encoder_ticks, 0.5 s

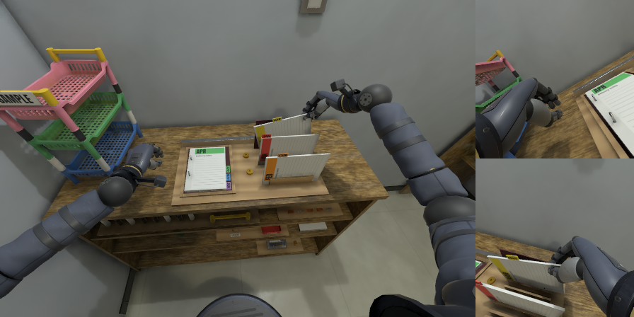R joints 41 48 -22 85 64 -58 26, 665 -329 197, 20 47 -86, 98 -13 16, 0, tips 15 39 124, 20 54 125, 4 54 126, -13 54 122, -28 51 110. L joints 31 50 -52 110 -7 -42 74, 609 201 107, 55 -15 -82, -83 5 -56, 8, tips 15 -35 124, 21 -58 126, 4 -58 125, -12 -59 122, -28 -61 109. Torso joints 703. Base. Head -8 48. Camera 128 -11 612, 66 -9 -75, -13 -99 0
2513,2591,1796,3021,2776,1389,2347,0,15,39,124,20,54,125,4,54,126,-13,54,122,-28,51,110,2400,2618,1459,3302,1965,1567,2888,8,15,-35,124,21,-58,126,4,-58,125,-12,-59,122,-28,-61,109,703,0,0,2048,1961,2599

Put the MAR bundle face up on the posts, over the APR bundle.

2768,2503,1675,3097,2602,1118,2481,0,20,72,107,19,36,116,4,44,121,-12,49,119,-28,51,110,2399,2619,1460,3302,1965,1568,2889,8,15,-35,124,21,-57,125,4,-58,125,-12,-60,122,-28,-61,109,703,0,0,2048,1962,2597
